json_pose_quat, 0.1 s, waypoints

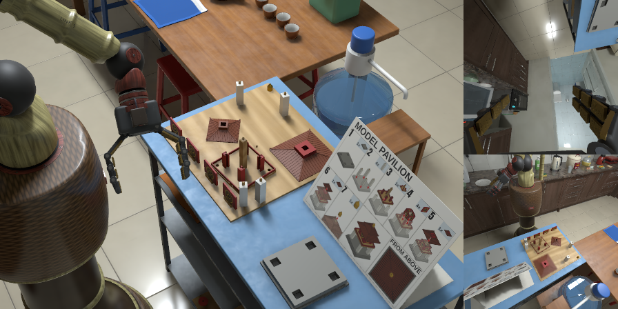R 247 -340 422, -12 -79 -60, 99 -15 -1, 132. Camera 22 -1242 1507, 28 62 -73, 91 -42 -1
{"arm": {"position": [0.247, -0.340, 0.422], "rotation": [0.290, 0.675, 0.585, -0.344], "gripper": 0.132}}

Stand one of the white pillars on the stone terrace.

{}
